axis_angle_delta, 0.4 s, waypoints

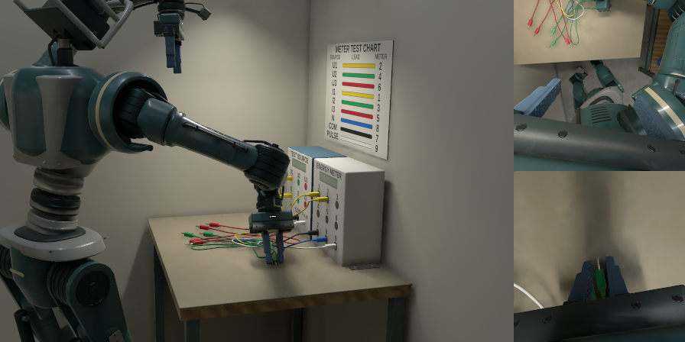R 375 -372 18, -30 -38 -88, -79 61 1, 21. L 256 -132 507, -8 -12 -99, -76 -63 14, 110. Base. Camera -770 -1243 520, 76 62 -19, 63 -77 1

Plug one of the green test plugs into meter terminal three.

right position: 1.2 1.5 -0.3; rotation: -0.03 -0.98 -0.19 0.1
left position: 0.0 0.0 0.0
base: 0.0 0.0 0.0
